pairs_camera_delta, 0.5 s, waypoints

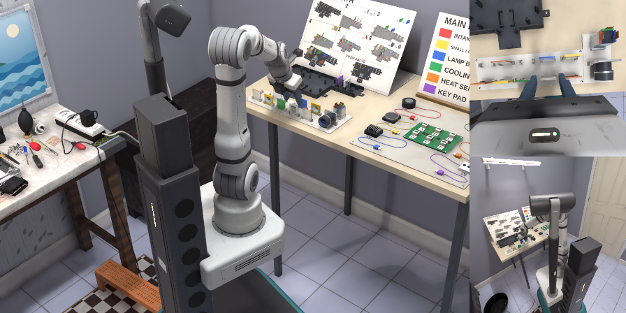R 196 -193 2177, 33 55 76, 74 35 -58, 44. Base. Camera 1968, -7 -82 -57

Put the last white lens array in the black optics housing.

position x=+2 y=+20 z=+15 rotation rx=-0.1 ry=-0.1 rz=+0.0 | base forward=+0 left=+0 turn_left=+0.0
